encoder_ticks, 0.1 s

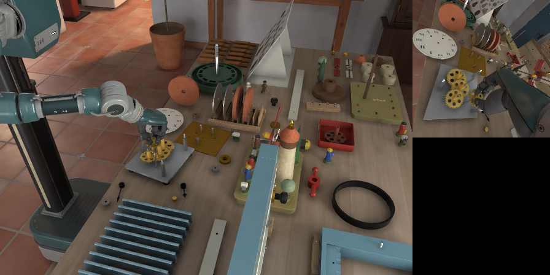R joints 69 60 -77 93 97 -51 -30, 565 -207 940, 0 0 -100, 57 82 0, 5, tips 15 36 124, 24 56 125, 6 55 126, -10 42 56, -22 42 51. Torso joints 732. Base. Camera 952 -994 1622, -21 76 -62, 97 25 -2
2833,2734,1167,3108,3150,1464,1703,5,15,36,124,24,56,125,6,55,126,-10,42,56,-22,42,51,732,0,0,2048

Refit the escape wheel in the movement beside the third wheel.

2831,2733,1167,3103,3151,1463,1699,0,16,46,121,23,52,123,6,51,124,-10,42,56,-21,41,51,732,0,0,2048
